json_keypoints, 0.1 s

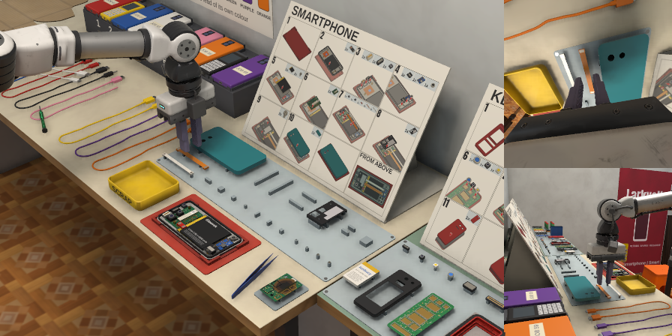R 858 63 45, 0 -1 -100, 96 -27 0, 20. Camera -232 -897 949, 67 49 -56, 57 -82 -5
{"arm": {"points": [858.3, 63.3, 164.8, 839.0, 67.9, 44.8, 877.5, 57.2, 44.9]}}

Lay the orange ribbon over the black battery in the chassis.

{"arm": {"points": [858.0, 63.1, 162.4, 838.9, 67.9, 42.4, 877.5, 57.2, 42.5]}}
